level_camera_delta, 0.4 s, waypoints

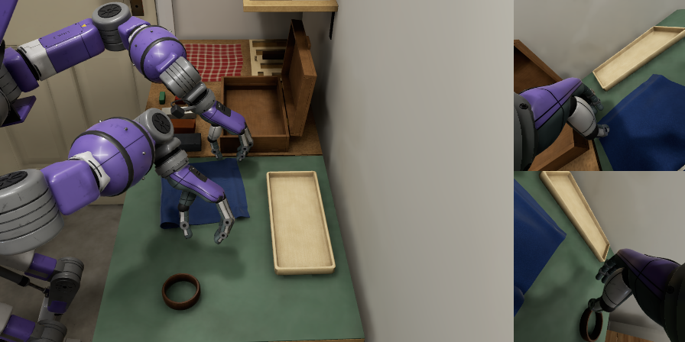R -92 711 627, -4 88 -47, 100 3 -3, 42, tips 15 18 124, 21 74 125, 5 75 125, -12 77 122. L -55 736 896, -1 100 -4, -100 -1 2, 32, tips 15 -24 124, 21 -70 125, 4 -71 125, -13 -71 122. Base. Camera 1634, 1 66 75, 100 -2 0

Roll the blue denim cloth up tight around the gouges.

R536514584538483502491t500504500i500496500m499495500r500494500 L500500500500500500501t500500500i500499500m500500500r500500500
